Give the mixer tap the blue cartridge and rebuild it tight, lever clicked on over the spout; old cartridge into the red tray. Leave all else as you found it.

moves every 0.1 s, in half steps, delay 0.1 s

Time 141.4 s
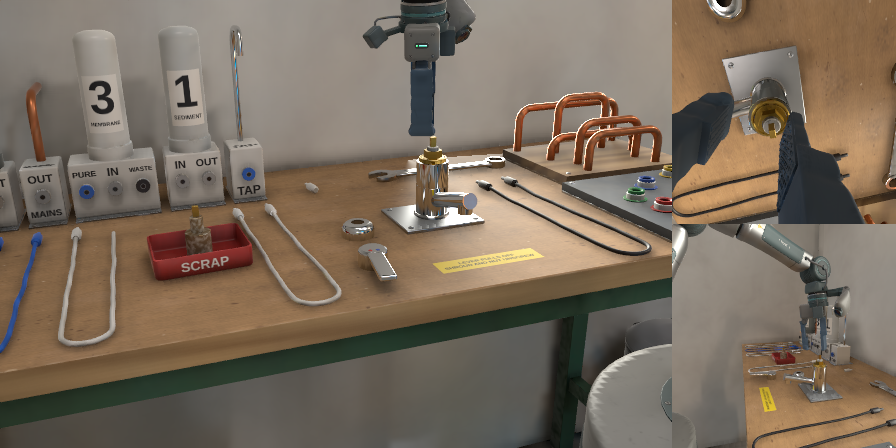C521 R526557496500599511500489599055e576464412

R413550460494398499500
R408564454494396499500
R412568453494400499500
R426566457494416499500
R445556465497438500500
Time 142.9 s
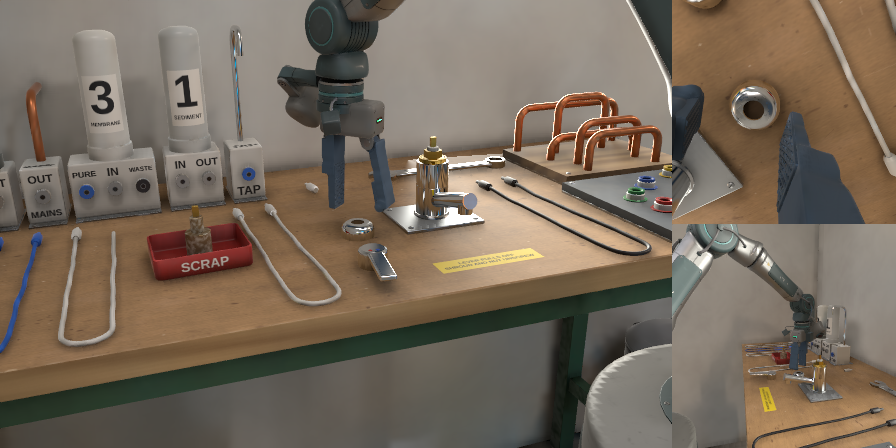C521 R497583481496600502412495547062e558473419

R502536499
R506534498
R507526496
R507514496
R505504496
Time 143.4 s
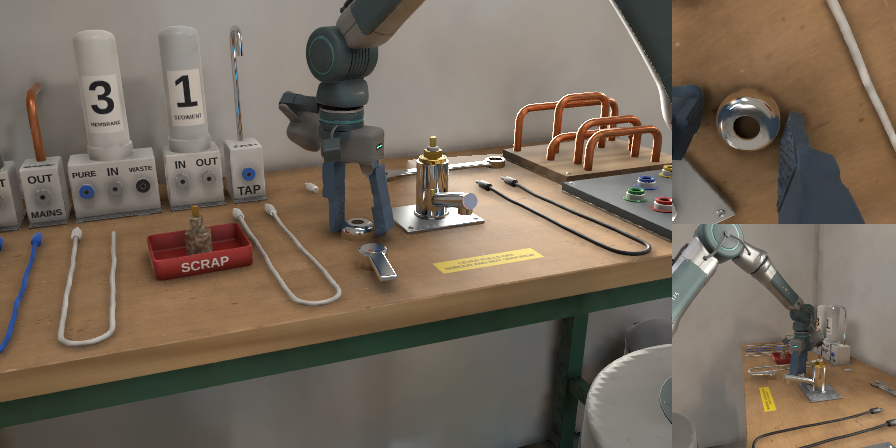C521 R498591481496600502412495547062e556475422

hold
hold
R502496499500500500460
R502496499500500500460
R502498499500500500460
hold
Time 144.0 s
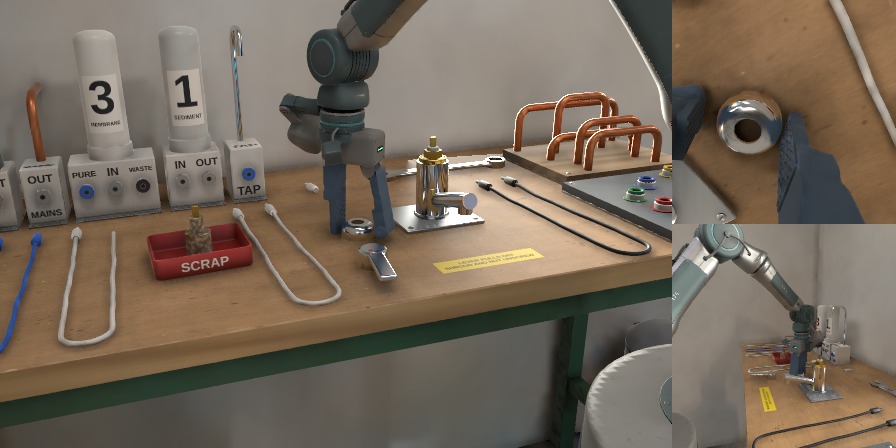C521 R498591481496600502412495547048e556475422

R503498497500500500460
R502498499500500500490
R502498499500500500490
R502498499500500500490
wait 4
R504488499501498502500
R504478499501496502500
R506458498500482500500
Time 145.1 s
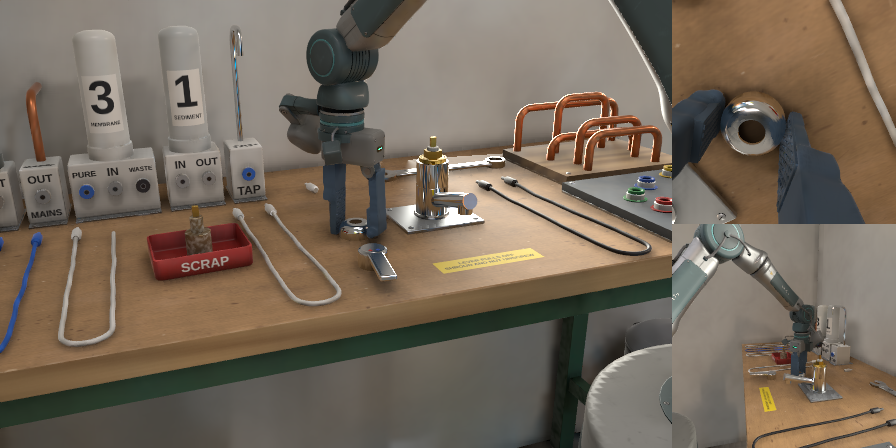C521 R498590481496600502411495546048e557474421

R507444496500464500500
R515428496498438501500
R523420494498416501500
R531418493498402501500
R535420492497392500500
